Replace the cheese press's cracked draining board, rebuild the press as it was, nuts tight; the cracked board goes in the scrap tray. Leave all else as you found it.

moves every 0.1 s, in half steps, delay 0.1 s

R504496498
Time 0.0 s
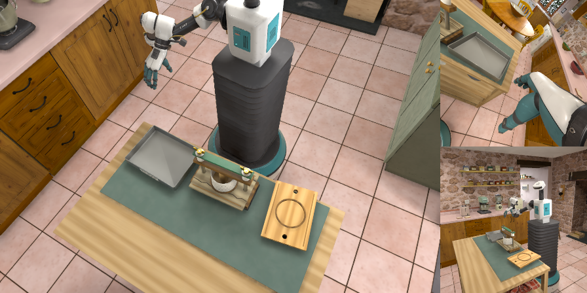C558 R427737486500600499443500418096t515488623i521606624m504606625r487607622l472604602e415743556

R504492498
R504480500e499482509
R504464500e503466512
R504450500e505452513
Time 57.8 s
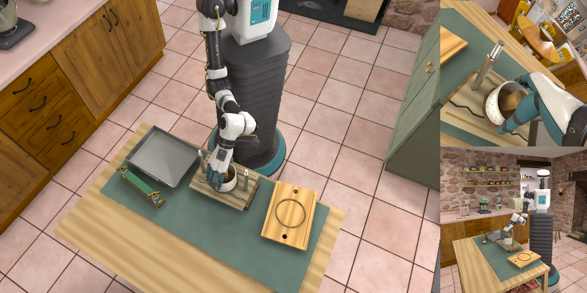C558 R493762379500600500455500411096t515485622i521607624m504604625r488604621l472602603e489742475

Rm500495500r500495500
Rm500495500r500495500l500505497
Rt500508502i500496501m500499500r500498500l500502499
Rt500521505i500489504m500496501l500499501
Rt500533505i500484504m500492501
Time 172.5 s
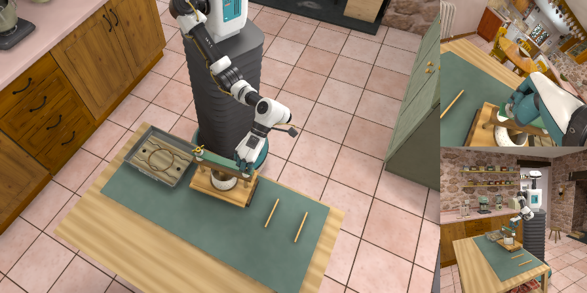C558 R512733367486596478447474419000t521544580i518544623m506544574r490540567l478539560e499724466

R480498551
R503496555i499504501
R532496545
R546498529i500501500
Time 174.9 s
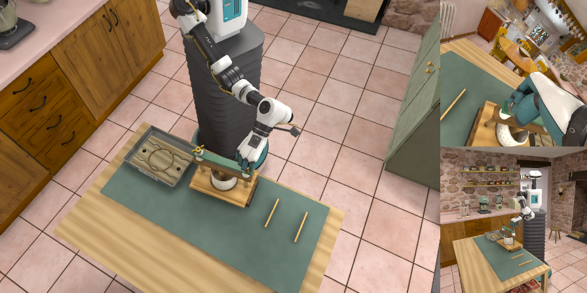C558 R513734367486597478447474419000t521544580i518545623m506544574r490540567l478539560e500723466

R464496539
R483496553
R511496554i500502500
R533496543
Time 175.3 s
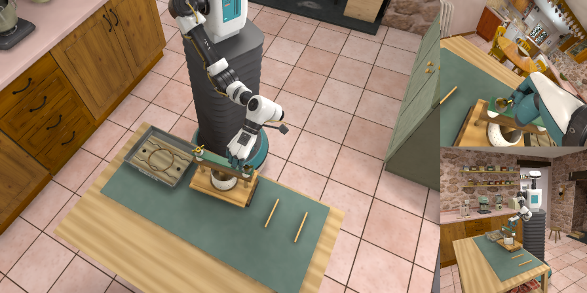C558 R509734375486596478447474419000t521544580i517551625m506544574r490540567l478539560e498729472

R549498519i500499500
R554498495
R542498472
R528498452i500498499
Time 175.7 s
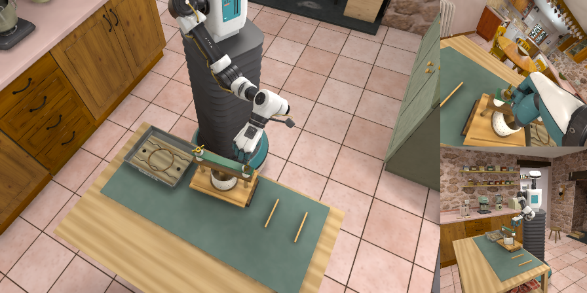C558 R517734376485596478447474420000t521544580i517550625m506544574r490540567l478539560e503725472

R496498448i500498499
R472498458i500499500
R454498482i500499500
R448496506
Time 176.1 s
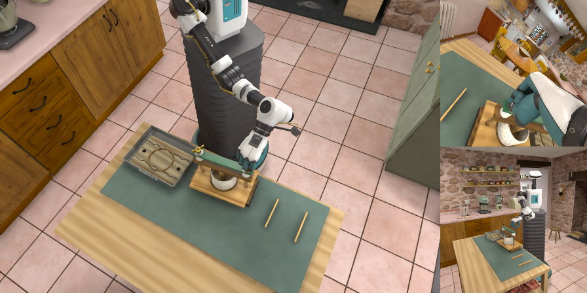C558 R515735368485597478447474419000t521544580i518544623m506544574r490540567l478539560e500722466

R456494531i499504501
R474496547i499505501
R502498553
R527498550i499504501
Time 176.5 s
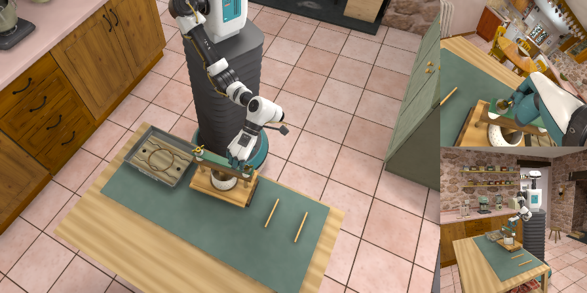C558 R508734373486596478447474419000t521544580i517546624m506544574r490540567l478539560e498728471

R545496531
R553496508
R544496486i499504501
R529496475
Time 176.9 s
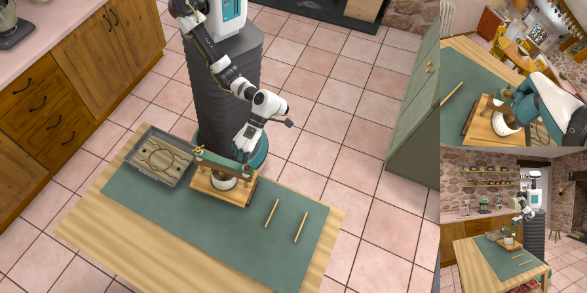C558 R516734377486596478447474419000t521544580i517548624m506544574r490540567l478539560e503726473

R513494473
R505494476
R502494484
Ri499505502
